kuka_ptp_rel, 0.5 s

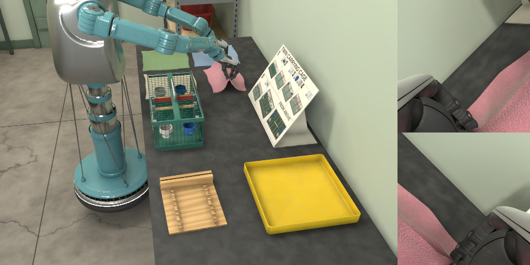R joints 77 11 -99 50 46 -43 62, 661 -104 873, 5 0 -100, 100 2 5, 2, tips 16 34 125, 22 50 126, 8 51 125. L joints 67 10 -76 51 32 -50 51, 658 89 873, 5 0 -100, -100 5 -5, 0, tips 15 -32 125, 21 -47 125, 3 -45 125. Torso joints 363. Base. Camera 209 -1813 1855, 13 79 -60, 99 -17 -1

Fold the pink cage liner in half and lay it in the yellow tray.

R: PTP_REL {A1 5.05, A2 5.67, A3 1.45, A4 13.64, A5 -3.73, A6 -7.31, A7 5.27}
R: GRIP(0.0)
L: PTP_REL {A1 2.54, A2 5.12, A3 2.12, A4 12.77, A5 -1.56, A6 -7.63, A7 2.71}
